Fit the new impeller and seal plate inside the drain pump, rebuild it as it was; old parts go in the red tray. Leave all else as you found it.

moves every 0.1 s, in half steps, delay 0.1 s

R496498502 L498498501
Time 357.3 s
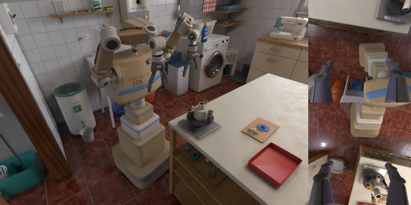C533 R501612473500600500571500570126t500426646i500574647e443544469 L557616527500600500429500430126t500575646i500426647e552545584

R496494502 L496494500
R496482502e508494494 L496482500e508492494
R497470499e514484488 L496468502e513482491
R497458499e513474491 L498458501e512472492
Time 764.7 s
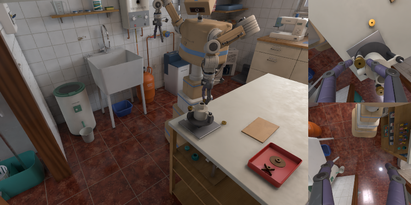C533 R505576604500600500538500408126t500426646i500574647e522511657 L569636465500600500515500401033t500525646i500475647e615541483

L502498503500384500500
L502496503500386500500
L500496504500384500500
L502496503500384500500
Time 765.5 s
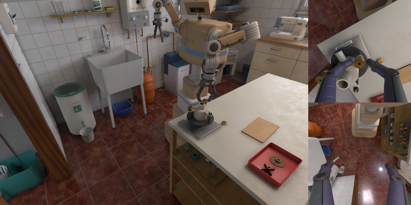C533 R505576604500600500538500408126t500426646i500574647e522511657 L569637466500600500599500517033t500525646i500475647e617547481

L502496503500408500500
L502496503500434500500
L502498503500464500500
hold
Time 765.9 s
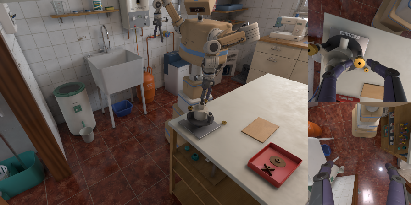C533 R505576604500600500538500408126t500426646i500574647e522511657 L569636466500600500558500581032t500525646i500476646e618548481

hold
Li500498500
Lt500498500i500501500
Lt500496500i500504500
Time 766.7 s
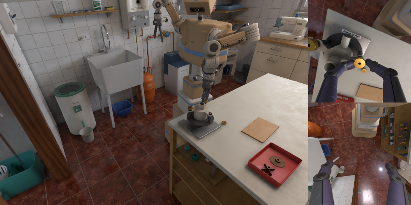C533 R505576604500600500538500408126t500426646i500574647e522511657 L569637465500600500554500584025t500521646i500480646e618548481

L500496504498540501500t500495498i500509497
L502496503498570501500t500490496i500516494
L501496502500596500500t500488495i500520492
L501496502499612498500
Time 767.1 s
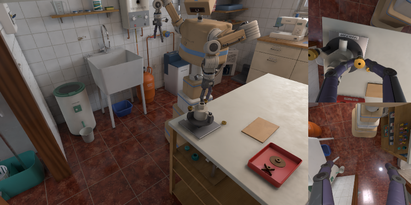C533 R505576604500600500538500408126t500426646i500574647e522511657 L569637466499600500575501566022t500519646i500481646e617546482

L502496503500614500500t500488496
L502494503500616500500
L502496503500616500500
L502496503498616501500
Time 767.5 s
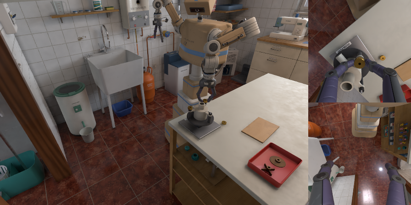C533 R505576604500600500538500408126t500426646i500574647e522511657 L569637465500600500599500490021t500519645i500482646e616542483

L502496503500614500500
L502496503499616498500
L502496503500614500500
L502496503500612500500
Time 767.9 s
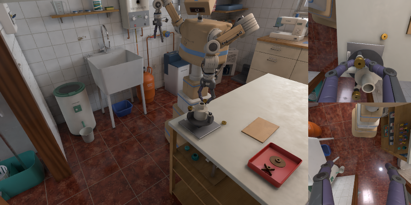C533 R505576604500600500538500408126t500426646i500574647e522511657 L569637466500600500557500418021t500519646i500482646e614539485

L501496502498614501500
L502496503498616501500
L502496503500614500500
L502496503500616500500
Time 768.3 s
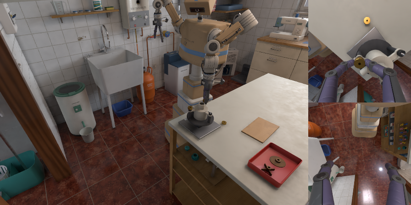C533 R505576604500600500538500408126t500426646i500574647e522511657 L569637465500600500488500401021t500519646i500482646e612535486

L502496503500614500500
L502496503498616501500
L502496503498616501500
L502496503500616500500
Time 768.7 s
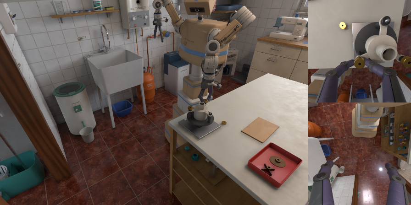C533 R505576604500600500538500408126t500426646i500574647e522511657 L569637465500600500412500453021t500519646i500482646e609531489

L502496503499616498500
L502496503500612500500e491500501
L502496503500616500500e500506496
L502496503500616500500e503508493
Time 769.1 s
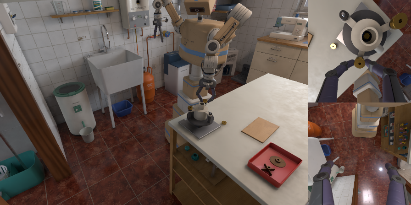C533 R505576604500600500538500408126t500426646i500574647e522511657 L569637465500600500406500535021t500519646i500482646e606529491

L502496503498614501500
L502496503498598501500
L502496503500572500500
L502496503500544500500
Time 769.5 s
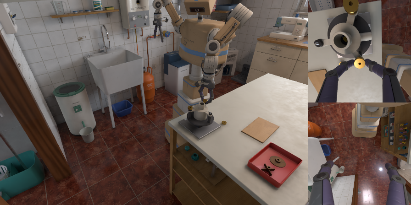C533 R505576604500600500538500408126t500426646i500574647e522511657 L569637465500600500460500591021t500519646i500482646e605528491

L502496503500518500500
hold
hold
Lt500492497i500512496
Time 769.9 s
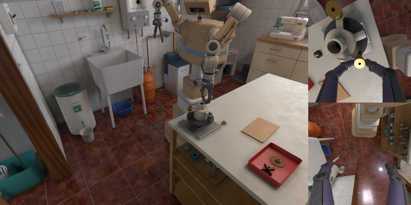C533 R505576604500600500538500408126t500426646i500574647e522511657 L569637465500600500479500598021t500519646i500482646e604527492

L502496503500496500500t500498499i500503499
L502496503500478500500t500502500i500499500
L502496503500452500500t500504500i500497500
L501496502500420500500t500504500i500496500
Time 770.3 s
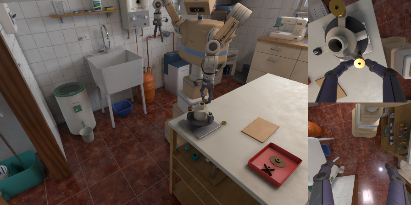C533 R505576604500600500538500408126t500426646i500574647e522511657 L569637466500600500467500595024t500521646i500480646e605528491

L499496503500400500500
L499496503500390500500
L501496502500386500500t500501500i500498500
L501496502500384500500
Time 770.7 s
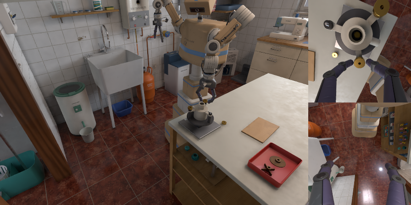C533 R505576604500600500538500408126t500426646i500574647e522511657 L569637465500600500412500548031t500524646i500477646e608531489

L502496503499386498500
L502496503499386498500t500501500
L500496504500386500500
L500496504500384500500
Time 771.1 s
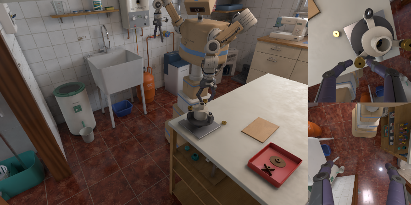C533 R505576604500600500538500408126t500426646i500574647e522511657 L569637465500600500406500466033t500525646i500475646e611534487

L502498503500386500500
L503498501500384500500
L501496502500384500500
L502496503500384500500
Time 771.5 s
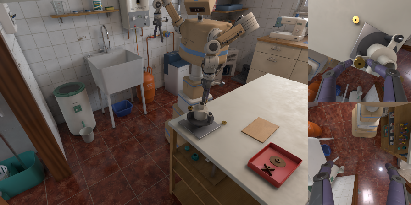C533 R505576604500600500538500408126t500426646i500574647e522511657 L569637465500600500463500407033t500525646i500475646e614538485

L502496503500384500500
L502496503500384500500
L502496503500388500500
L502496503500386500500
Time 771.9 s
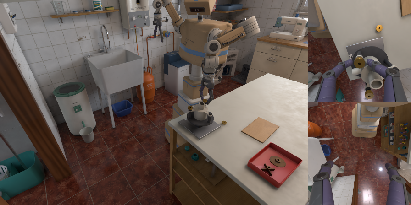C533 R505576604500600500538500408126t500426646i500574647e522511657 L569637465500600500536500407033t500525646i500475646e616542483

L499496503500386500500
L502496503500384500500
L502496503500384500500
L502498503500386500500
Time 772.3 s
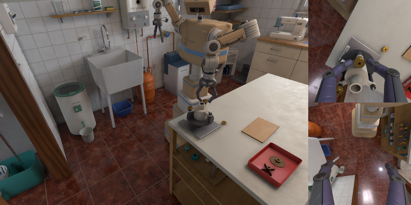C533 R505576604500600500538500408126t500426646i500574647e522511657 L569636465500600500597500475033t500525646i500475646e617545482

L501496502500384500500e494504499
L501496502501386502500
L500496504501390502500
L502496503500410500500
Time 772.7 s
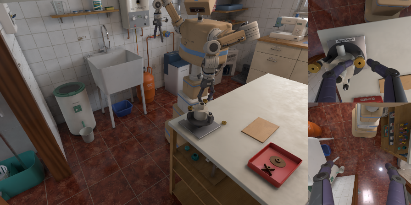C533 R505576604500600500538500408126t500426646i500574647e522511657 L569636465500600500583500556033t500525646i500475646e617547481

L502496503500436500500
L502496503500464500500
hold
hold
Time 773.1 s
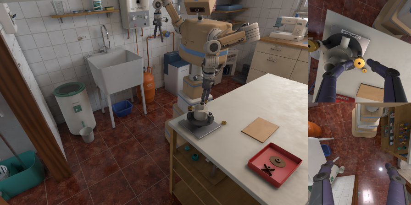C533 R505576604500600500538500408126t500426646i500574647e522511657 L569636466500600500554500584032t500525646i500476646e618548481

Lt500498500i500501500
Lt500496500i500504500
Lt500496500
L502498503500504500500t500496500i500504500
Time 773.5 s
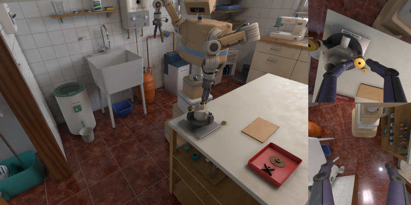C533 R505576604500600500538500408126t500426646i500574647e522511657 L569636465500600500555500584027t500523646i500478646e618548481

L502496503500522500500t500496500i500504500
L502496503499546498500t500498500i500499500
L502496503499576498500t500496499i500507498
L499498503500598500500t500492497i500514495
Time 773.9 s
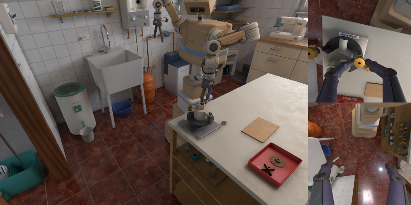C533 R505576604500600500538500408126t500426646i500574647e522511657 L569636465501600500573500568025t500521646i500479647e617547481

L499496503500608500500t500488495i500521492
L502496503498612501500t500489496i500517494
L502496503500612500500t500488495i500518493
L502496503500610500500
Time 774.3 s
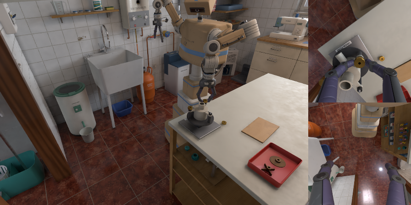C533 R505576604500600500538500408126t500426646i500574647e522511657 L569637465500600499600500496022t500520646i500481646e617545482

L502496503500612500500
L502496503500612500500t500489496
L502496503500612500500
L502496503500612500500
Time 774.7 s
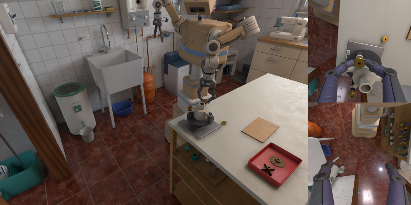C533 R505576604500600500538500408126t500426646i500574647e522511657 L569637465500600500565500424021t500519645i500481646e615542483

L502496503499608498500
L502496503497612499500
L502496503500610500500
L502496503500610500500
